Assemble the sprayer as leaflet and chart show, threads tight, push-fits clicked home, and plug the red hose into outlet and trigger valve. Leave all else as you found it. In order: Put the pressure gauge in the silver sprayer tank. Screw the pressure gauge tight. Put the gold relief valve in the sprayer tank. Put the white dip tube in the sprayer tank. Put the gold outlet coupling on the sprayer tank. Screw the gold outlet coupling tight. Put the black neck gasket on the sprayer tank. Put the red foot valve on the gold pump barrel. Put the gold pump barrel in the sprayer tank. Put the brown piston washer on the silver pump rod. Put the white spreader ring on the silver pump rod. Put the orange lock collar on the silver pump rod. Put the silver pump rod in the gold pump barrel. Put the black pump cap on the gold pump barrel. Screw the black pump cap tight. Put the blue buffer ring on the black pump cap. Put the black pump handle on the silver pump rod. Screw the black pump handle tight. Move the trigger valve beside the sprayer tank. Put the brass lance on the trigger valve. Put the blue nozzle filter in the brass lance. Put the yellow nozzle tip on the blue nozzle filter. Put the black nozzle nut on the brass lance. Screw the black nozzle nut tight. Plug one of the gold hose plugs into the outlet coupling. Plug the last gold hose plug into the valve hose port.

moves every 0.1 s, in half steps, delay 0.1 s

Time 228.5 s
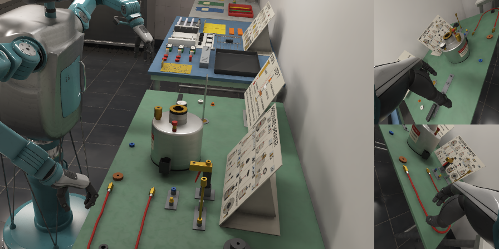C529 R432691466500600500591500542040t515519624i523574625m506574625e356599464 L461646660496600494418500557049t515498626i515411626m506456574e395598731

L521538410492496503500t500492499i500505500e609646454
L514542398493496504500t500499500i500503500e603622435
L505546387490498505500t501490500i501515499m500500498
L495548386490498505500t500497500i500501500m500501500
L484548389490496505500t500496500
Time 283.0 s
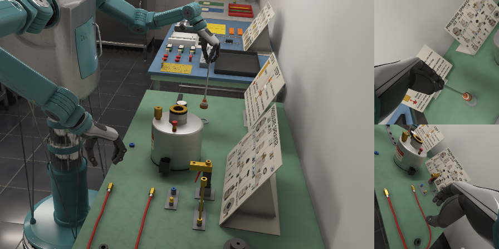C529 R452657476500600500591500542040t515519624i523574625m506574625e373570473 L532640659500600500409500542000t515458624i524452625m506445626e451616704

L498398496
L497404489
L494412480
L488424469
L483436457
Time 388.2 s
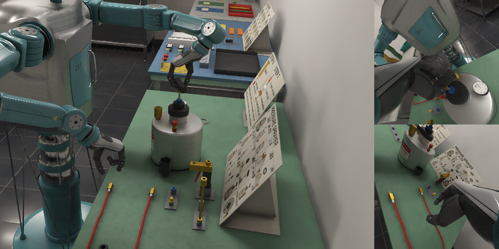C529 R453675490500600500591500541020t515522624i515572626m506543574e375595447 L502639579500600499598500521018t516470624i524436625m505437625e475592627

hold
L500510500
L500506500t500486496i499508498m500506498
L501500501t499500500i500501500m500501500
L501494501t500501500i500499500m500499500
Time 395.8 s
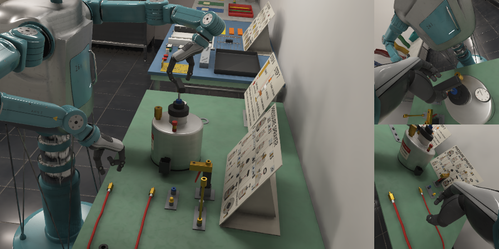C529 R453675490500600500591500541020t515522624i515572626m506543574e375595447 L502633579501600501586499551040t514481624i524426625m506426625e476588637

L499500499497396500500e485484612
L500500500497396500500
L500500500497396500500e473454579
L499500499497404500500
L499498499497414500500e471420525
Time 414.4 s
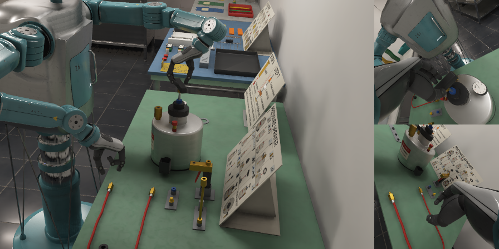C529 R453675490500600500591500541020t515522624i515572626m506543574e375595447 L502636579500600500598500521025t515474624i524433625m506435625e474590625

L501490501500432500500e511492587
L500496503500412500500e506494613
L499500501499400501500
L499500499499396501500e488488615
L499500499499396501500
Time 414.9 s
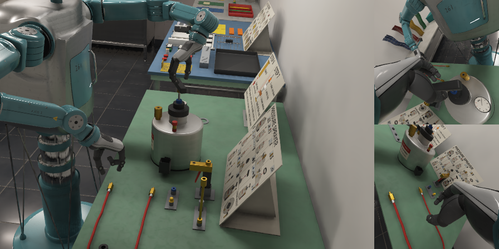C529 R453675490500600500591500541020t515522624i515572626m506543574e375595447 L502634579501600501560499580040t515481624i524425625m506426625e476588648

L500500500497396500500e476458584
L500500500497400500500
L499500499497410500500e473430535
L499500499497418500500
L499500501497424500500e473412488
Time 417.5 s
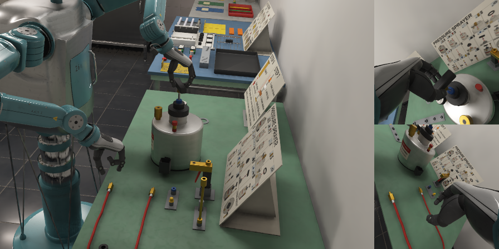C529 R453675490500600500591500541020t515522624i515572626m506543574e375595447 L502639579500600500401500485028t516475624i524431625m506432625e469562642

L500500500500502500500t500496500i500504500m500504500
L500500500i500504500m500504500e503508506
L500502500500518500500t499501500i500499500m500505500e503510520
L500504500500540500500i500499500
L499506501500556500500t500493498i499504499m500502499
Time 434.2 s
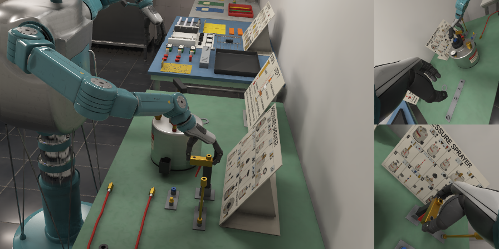C529 R523680522500600500600500490072t515502625i524588625m507588625e448610477 L471623659500600500418500558039t515480624i523426626m506426625e399598717

R500454500
R500472500
hold
hold
R488470510e501480496
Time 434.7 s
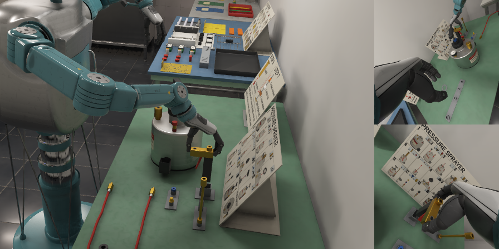C529 R523673522500600500600500490072t515501625i524588625m507588625e447606475 L471623659500600500418500558039t515480624i523426626m506426625e399598717

R472444524500502500500e498468490
R448456541e497478492
R425484556500504500500e499496499 L500500500
R416498566e504506507
R414500568499504501500e510508512
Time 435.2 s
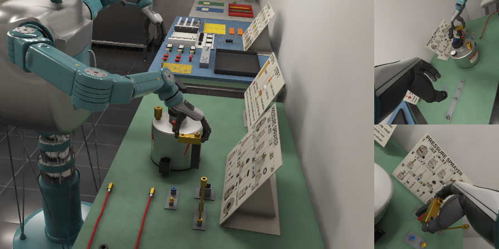C529 R511665531500600500599500488072t515501625i524588625m507588625e447602473 L471623659500600500418500558039t515480624i523426626m506426625e400598717

R414502568499504501500e518510522
R417502565e519512529
R428514556500502503500t502522500m499491499e519520532
R446526543500502503500e516524529
R471520522
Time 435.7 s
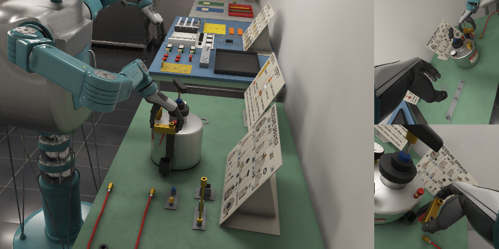C529 R489668547500600500599500486072t516501625i524588625m506588625e451605479 L471623659500600500418500558039t515480624i523426626m506426625e400598717

R490506507
hold
hold
R500504500
R500508500
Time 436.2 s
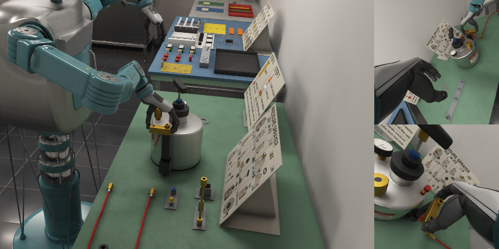C529 R487670549499600500599501485072t516502625i523588625m506588625e452608481 L471623659500600500418500558039t515480624i523426626m506426625e400599717

R500508500
R500508500
R499508499
R499508499
R500504500499498499500
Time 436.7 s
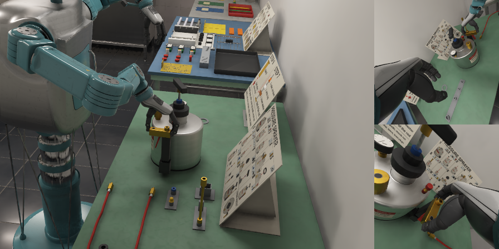C529 R487672549499600500599501485072t516502625i523588625m506588625e452609482 L471623659500600500418500558039t515480624i523426626m506426625e400599717

hold
hold
Rt500521500
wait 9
R499498501
hold
hold
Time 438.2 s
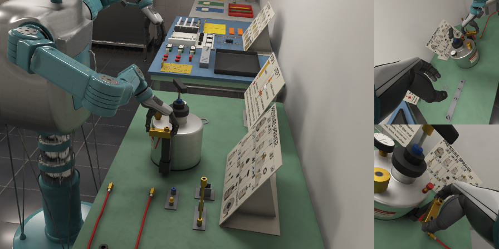C529 R487673549500600499599500486072t515502625i523588625m506588625e452610482 L471623659500600500418500558039t515480624i523426626m506426625e400599717

R500498500
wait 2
R500504500
R500510500
R500514500
R500512500
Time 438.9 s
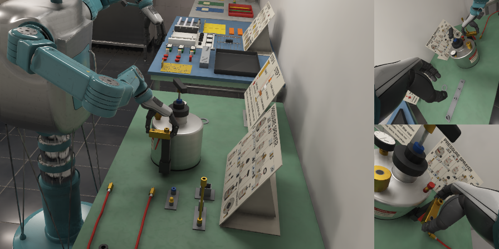C529 R487674549499600499599500486072t515502625i523588625m506588625e452610482 L471623659500600500418500558039t515480624i523426626m506426625e400599717

R500508500
hold
hold
hold
R500512500
R501524499501500499500
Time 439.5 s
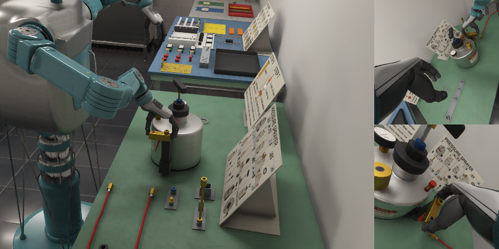C529 R487676549499600499599500486072t515501625i523588625m506588625e451612482 L471623659500600500418500558039t515480624i523426626m506426625e400599717

R501526499
R501522499e499506501
R500518500
R500512500
R500506500
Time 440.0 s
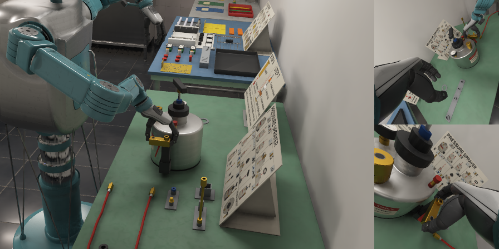C529 R487682549500600500599500486072t515501625i523588626m506588625e451614483 L471623659500600500418500558039t515480624i523426626m506426625e400598717

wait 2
R500502500t500511501i500495500m500495500
Rt501500500i500499500m500499500
Rt500499500i500501500m500501500
Rt500499500i500502500m500502500
Rt500499500i500503500m500503500
R500500500t500498500i500503500m500503500
Rt500492500i500510500m500511500
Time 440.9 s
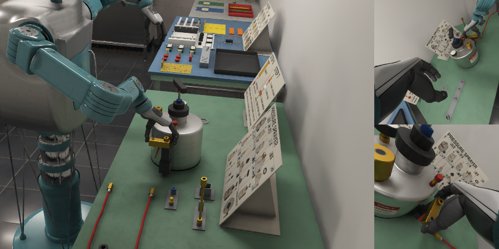C529 R487683549500600500599500486078t515498624i524591625m506591625e451615483 L471623659500600500418500558039t515480624i523426626m506426625e400598717

Rt500493500i500507501
Rt500497500i500507500
hold
R500492500
R500478500
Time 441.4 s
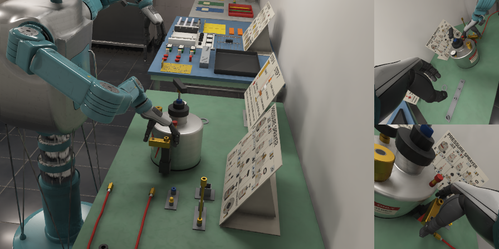C529 R487683549500600500599500486094t515492624i524601626m506601626e451615483 L471623659500600500418500558039t515480624i523426626m506426625e400598717

R500468500
R500466500
R500474500
R500486500
hold
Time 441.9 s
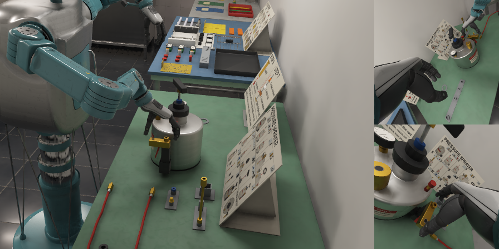C529 R487676549500600500599500486094t515493624i524601626m506601625e451612482 L471623659500600500418500558039t515480624i523426626m506426625e400598717

hold
hold
R520492461501494501500t500505500i500495500m500495500e482478467
R541480421501488501500t500511500i500490500m500489500e460458432
R551474402500484500500t500511500i500490500m500489500
R548476405500484500500t499510500i500491500m500488500
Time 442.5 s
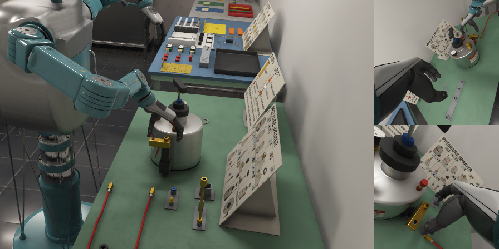C529 R491674541500600500600500491083t516498625i524595626m506596626e447607475 L471623659500600500418500558039t515480624i523426626m506426625e400599717

R548476405500484500500t499510500i500490500m500488500
R548474405500484500500t500511500i500490500m500488500
R549474404500486500500t500510500i500491500m500488500e459470464
R549476406501486499500t500509500i500489500m500490500e465474473
R549476406501484499500t500509500i500494500m500495500e472478480
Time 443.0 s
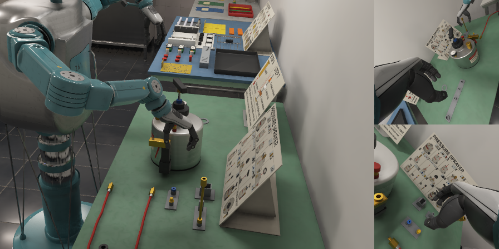C529 R505667516499600500600501505050t515514625i524580626m506577626e434599461 L471623659500600500418500558039t515480624i523426626m506426625e400599717

R548476405500484500500t500503500i500493500m500497500e480482486
R548476405499484499500t500504500e490486493
R548478408499484499500t500502499i500496499m500497499
R543488417500486500500t501509498i500495498m500495498
R536498432500488500500t500501500i500500499m501500500
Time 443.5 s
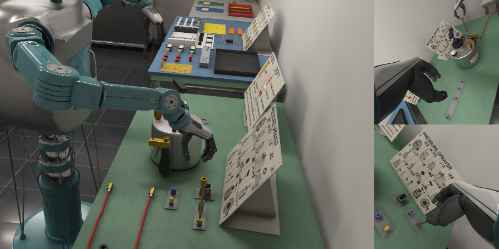C529 R518661491500600500598500520034t515522625i524570626m506571625e430595458 L471623659500600500418500558039t515480624i523426626m506426625e400598717

R521504460499492499500i500502500
Rm500502501
hold
hold
hold
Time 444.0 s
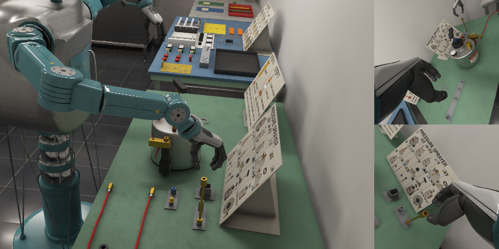C529 R523661481500600500597500525032t515523625i524570625m506570625e431596459 L471623659500600500418500558039t515480624i523426626m506426625e400598717

R500522500
R500542500
R500546500
R500538500
R500534500
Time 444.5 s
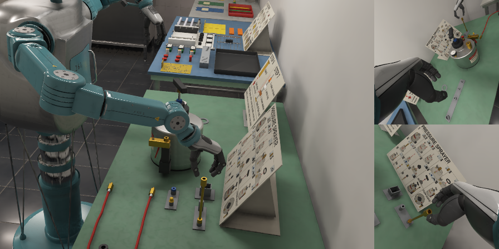C529 R523667481500600500597500525032t515523625i524570625m506570625e432599460 L471623659500600500418500558039t515480624i523426626m506426625e400598717

R500530500
R500520500
hold
hold
hold
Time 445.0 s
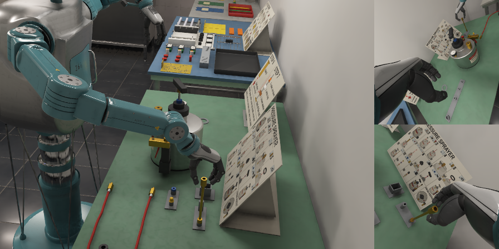C529 R523674481500600500597500525032t515523625i524570625m506570625e433602461 L471623659500600500418500558039t515480624i523426626m506426625e400598717

Rt500506500i500497501m500495500
hold
Rt500506500i500496500m500495500
Rt500505500i500494500m500495500
Rt500505500i500494500m500495500
Rt500505500i500494500m500495500
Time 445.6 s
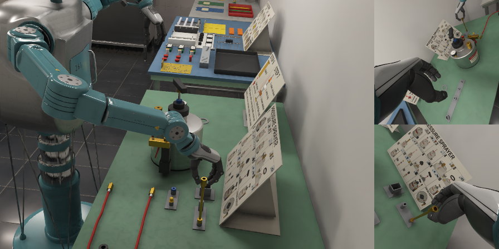C529 R523674481500600500597500525020t515530625i524566626m506564625e433602461 L471623659500600500418500558039t515480624i523426626m506426625e400598717

Rt500505500i500493500m500495500
Rt500505500i500494500m500495500
Rt500502499i500498499m500499499
Rt501509497i499497498m500497498
Rt501515494i499495497m500495496
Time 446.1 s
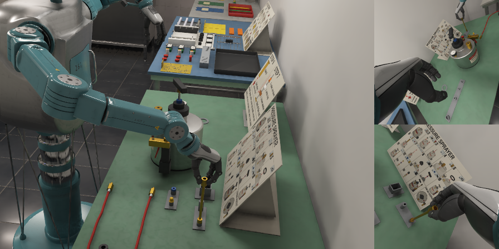C529 R523673481500600500597500525011t515533625i524559626m506559626e433602461 L471623659500600500418500558039t515480624i523426626m506426625e400598717

Rt502519493i498492497m500492496
Rt501517494
Ri498491497
hold
hold
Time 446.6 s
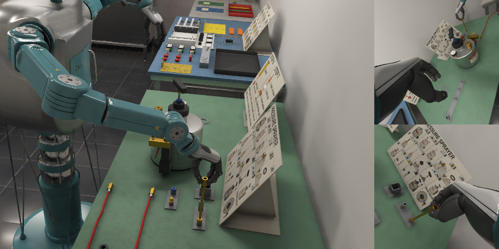C529 R523674481500600500597500525009t516536624i524559625m507559625e433602461 L471623659500600500418500558039t515480624i523426626m506426625e400598717

R500480500
R500464500e497478494
R500470500
hold
R500498500
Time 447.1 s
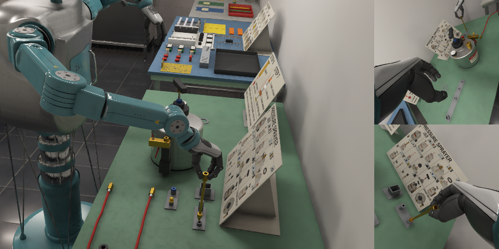C529 R523669481501600500597500525008t516536624i524559625m507559625e433599460 L471623659500600500418500558039t515480624i523426626m506426625e400599717

hold
R500490500
R500454500
R500412500
R499390501
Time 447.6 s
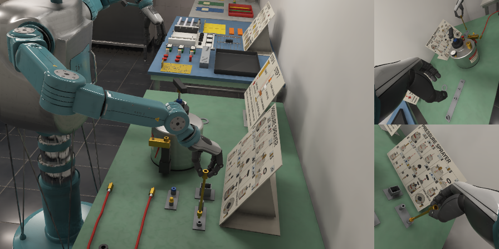C529 R523665481500600500597500525008t516536624i524559625m507559625e432598459 L471623659500600500418500558039t515480624i523426626m506426625e400599717

R497392506
R491410522e490460496
R482430543e491462497
R470456567
R459476588
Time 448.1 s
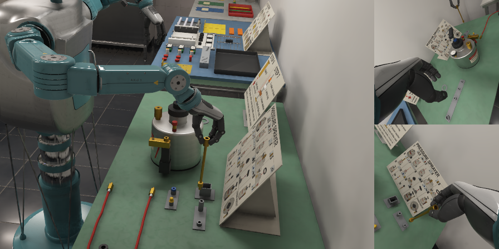C529 R521639486501600500597499525008t515536624i524559625m507559625e429588457 L471623659500600500418500558039t515480624i523426626m506426625e400598717

R455484598500500500500
R455484600
R455486600
R455486600501500499500e517478514
R455486600
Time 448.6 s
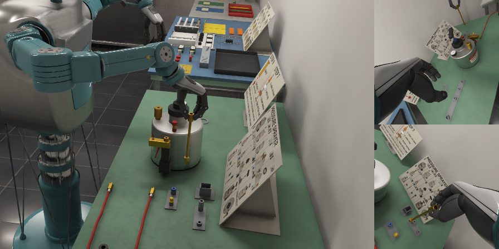C529 R509634511501600499597499525008t515536624i524559625m507559625e429584458 L471623659500600500418500558039t515480624i523426626m506426625e400598717

R454486599500500500500
R454486599
R456488599500500500500
R459498590e544482544
R466506575e538484541
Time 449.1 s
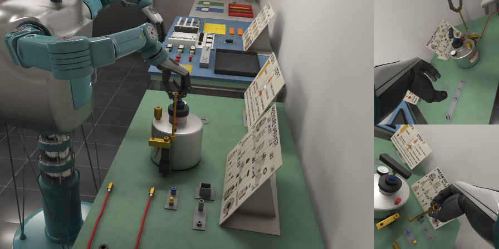C529 R497631538502600499597498525008t515536624i524559625m507559625e439579466 L471623659500600500418500558039t515480624i523426626m506426625e400598717

R479506543
hold
hold
R500500500501500499500
hold
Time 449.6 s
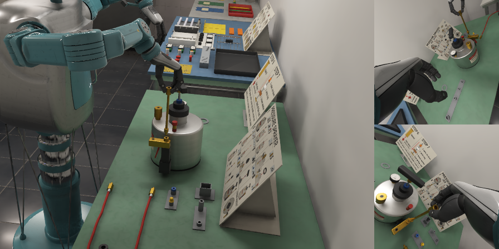C529 R492632548502600499597498525008t515536624i524559625m507559625e444577472 L471623659500600500418500558039t515480624i523426626m506426625e400598717

hold
R501504499
R501508499
R500508500
R500506500
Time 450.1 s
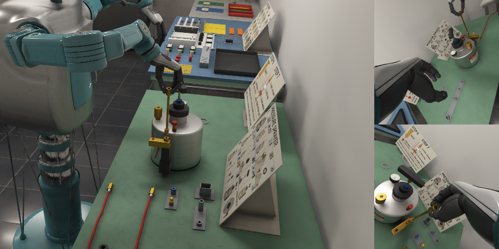C529 R492633548503600500597497525008t515536624i524559625m507559625e444578472 L471623659500600500418500558039t515480624i523426626m506426625e400598717

R499508499
R499508499
hold
hold
hold
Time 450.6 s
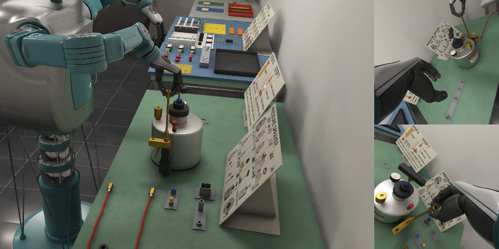C529 R492634548503600500597497525008t515536624i524559625m507559625e444579472 L471623659500600500418500558039t515480624i523426626m506426625e400598717

R500504500501500499500
R500506500
R500508500
R499510501
hold
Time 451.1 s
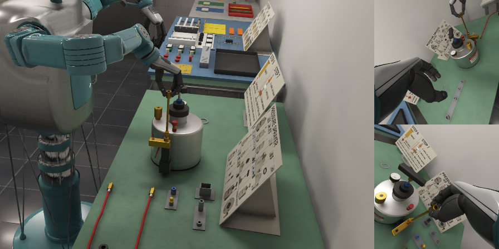C529 R492635548504600501597496525008t515536624i524559625m507559625e444579471 L471623659500600500418500558039t515480624i523426626m506426625e400598717

R499510499
R499510499499500501500
hold
R500508500
R500504500
R499500499
R499496499
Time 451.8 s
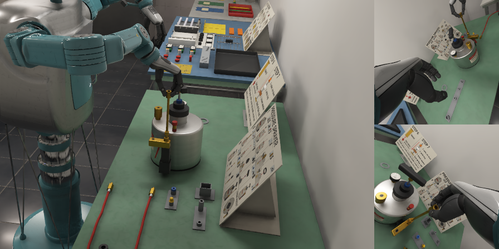C529 R492635548504600500597496525008t515536624i524559625m507559625e444579472 L471623659500600500418500558039t515480624i523426626m506426625e400598717

R500494500
R500494500
hold
hold
hold
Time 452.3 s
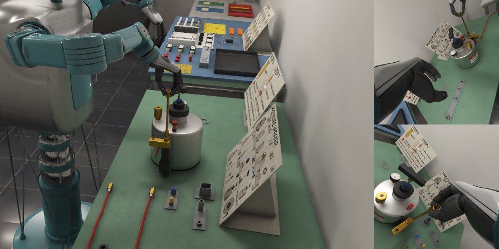C529 R492634548503600500597497525008t515536624i524559625m507559625e444579472 L471623659500600500418500558039t515480624i523426626m506426625e400598717

R500502500
R500508500
R500510500
R500510500
R500506500
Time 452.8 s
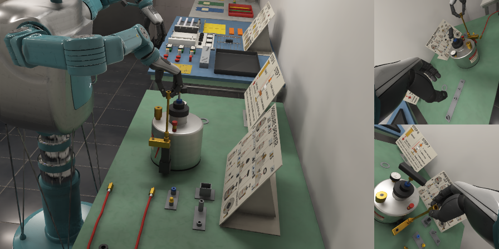C529 R492636548503600500597497525008t515536624i524559625m507559625e444580472 L471623659500600500418500558039t515480624i523426626m506426625e400598717

hold
R500500500
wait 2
R500502500500500503500
R501506501500500506500
R501508501500500506500
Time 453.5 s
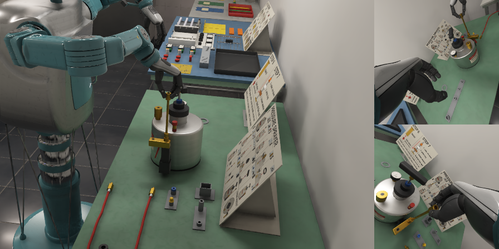C529 R492637548502600500597498525008t515536624i524559625m507559625e444580472 L471623659500600500418500558039t515480624i523426626m506426625e400598717

R500508500
R500508500
R499510499
R499510499
hold
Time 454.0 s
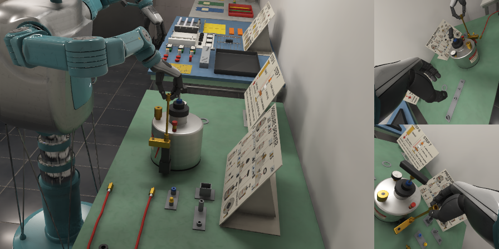C529 R492638548501600500597499525008t515536624i524559625m507559625e445581472 L471623659500600500418500558039t515480624i523426626m506426625e400598717

hold
R500502500
R500498500
R503498500
hold
R500498500
